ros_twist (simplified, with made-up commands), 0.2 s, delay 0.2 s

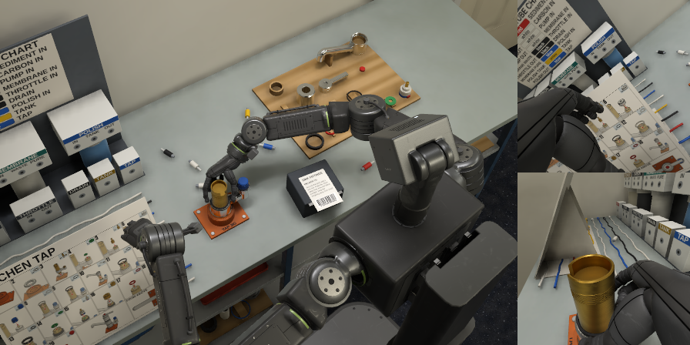R 500 148 88, -54 42 -73, 61 79 0, 38, tips 12 4 104, 12 73 105, 6 37 61, -8 34 53, -18 34 48. L 394 410 301, 0 0 -100, -100 0 0, 81, tips 13 10 103, 18 -89 104, 3 -90 105, -11 -90 102, -24 -88 86. Base. Camera -259 667 1597, 42 -36 -83, -65 -76 1

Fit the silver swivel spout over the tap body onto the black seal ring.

right_twist: {linear: {x: 0.051, y: -0.042, z: 0.069}, angular: {x: 0.00, y: 0.00, z: 0.00}}
right_gripper: {position: 0.038}
right_thumb: {thumb_x: 0.000, thumb_y: 0.000, thumb_z: 0.000}
right_index: {index_x: 0.000, index_y: 0.000, index_z: 0.000}
right_middle: {middle_x: -0.005, middle_y: 0.000, middle_z: 0.004}
right_ring: {ring_x: 0.000, ring_y: 0.000, ring_z: 0.000}
right_little: {little_x: 0.004, little_y: -0.005, little_z: 0.008}
left_twist: {linear: {x: 0.000, y: 0.002, z: -0.001}, angular: {x: 0.00, y: 0.00, z: 0.00}}
left_gripper: {position: 0.081}
left_thumb: {thumb_x: 0.000, thumb_y: 0.000, thumb_z: 0.000}
left_index: {index_x: 0.000, index_y: 0.000, index_z: 0.000}
left_middle: {middle_x: 0.000, middle_y: 0.000, middle_z: 0.000}
left_ring: {ring_x: 0.000, ring_y: 0.000, ring_z: 0.000}
left_little: {little_x: 0.000, little_y: 0.000, little_z: 0.000}
cmd_vel: {linear: {x: 0.000, y: 0.000}, angular: {z: 0.00}}
